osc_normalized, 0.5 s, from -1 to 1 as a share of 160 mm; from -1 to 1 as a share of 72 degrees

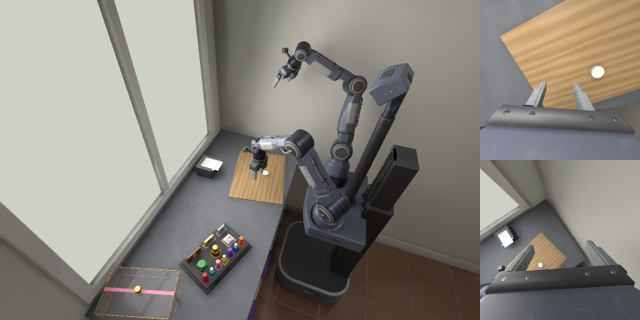R 463 -323 512, 41 -23 -88, -49 -87 0, 105. L 464 14 112, -1 0 -100, -28 -96 0, 54. Base. Camera 211 963 1169, 26 -67 -70, -93 -36 0

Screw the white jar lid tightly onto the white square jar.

[0.000, -0.005, -0.001, 0.000, 0.000, 0.000, -0.90, -0.085, -0.607, -0.245, 0.005, 0.001, 0.196, 0.01, 0.000, 0.000, 0.000]
